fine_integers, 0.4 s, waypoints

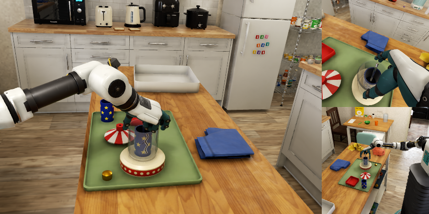R 521 -489 143, 19 38 -90, 90 -44 0, 96, tips 16 -8 124, 24 102 125, 6 103 125, -10 40 66, -21 39 59. Base. Camera 83 -1068 535, 59 69 -41, 77 -63 6
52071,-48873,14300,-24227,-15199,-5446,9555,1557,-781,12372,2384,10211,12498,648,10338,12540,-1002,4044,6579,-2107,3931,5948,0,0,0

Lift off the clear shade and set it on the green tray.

52080,-48809,13187,-24235,-15204,-5453,8674,1464,-470,12407,2350,9924,12501,645,9497,12512,-1005,4043,6579,-2165,3940,5896,4,-5,1
